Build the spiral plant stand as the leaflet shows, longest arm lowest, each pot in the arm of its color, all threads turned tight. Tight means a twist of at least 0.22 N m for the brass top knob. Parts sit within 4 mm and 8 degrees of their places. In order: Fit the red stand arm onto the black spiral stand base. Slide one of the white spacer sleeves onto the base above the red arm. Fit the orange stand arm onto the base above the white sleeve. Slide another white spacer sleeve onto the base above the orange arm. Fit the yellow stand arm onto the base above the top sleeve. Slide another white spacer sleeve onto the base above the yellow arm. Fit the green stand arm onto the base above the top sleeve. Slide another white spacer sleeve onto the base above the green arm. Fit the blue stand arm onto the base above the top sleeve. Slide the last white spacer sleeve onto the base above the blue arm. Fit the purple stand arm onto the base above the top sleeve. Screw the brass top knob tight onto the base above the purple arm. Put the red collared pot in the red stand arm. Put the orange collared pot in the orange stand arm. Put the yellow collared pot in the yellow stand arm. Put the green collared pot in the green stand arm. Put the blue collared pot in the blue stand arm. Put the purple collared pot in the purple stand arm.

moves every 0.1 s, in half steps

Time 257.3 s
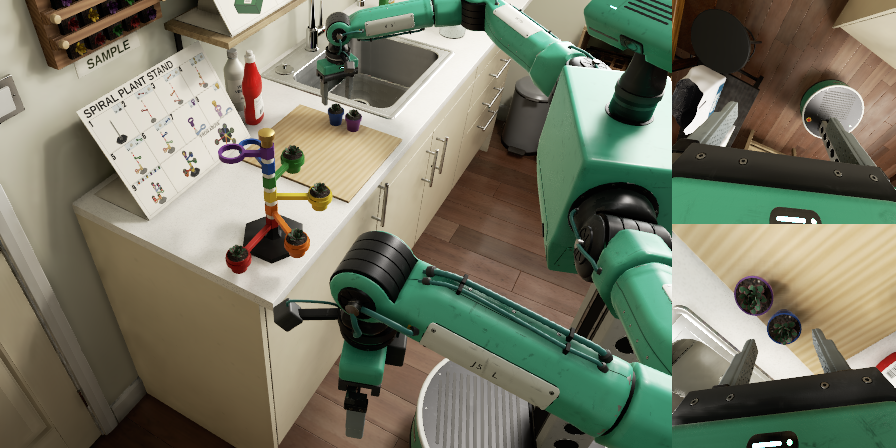C543 R512723618500600500413500450068e603649617 L520662346501600500518500598110e604625309

hold
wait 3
R501498497
hold
hold
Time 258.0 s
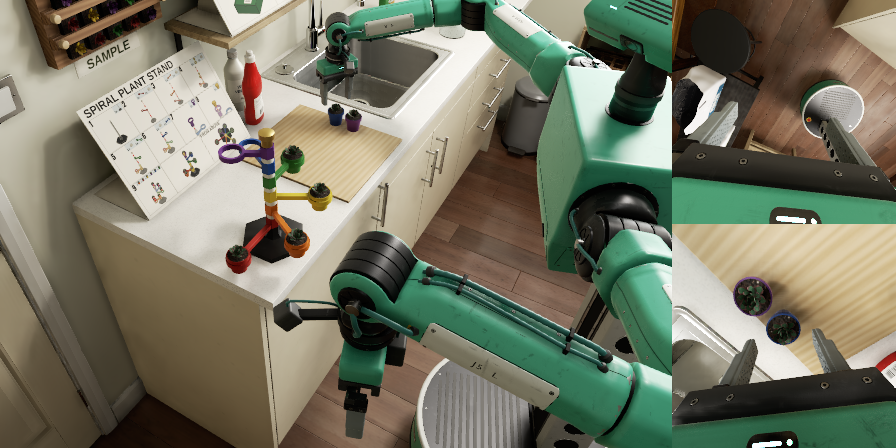C543 R512723618500600500413500450068e603649617 L520662346501600500518500598110e604625309

hold
R503508501
R503518501
R502534499
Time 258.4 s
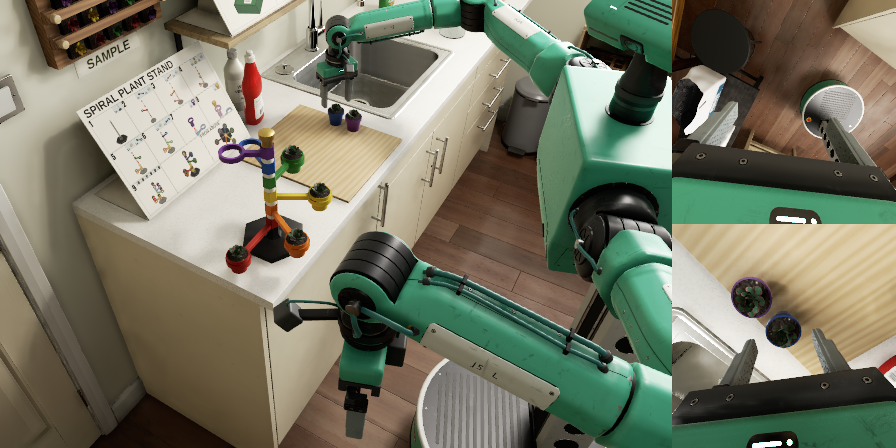C543 R512725618500600500413500451068e603650617 L520662346501600500518500598110e604625309

R502544499
R502540499
R502526499
hold
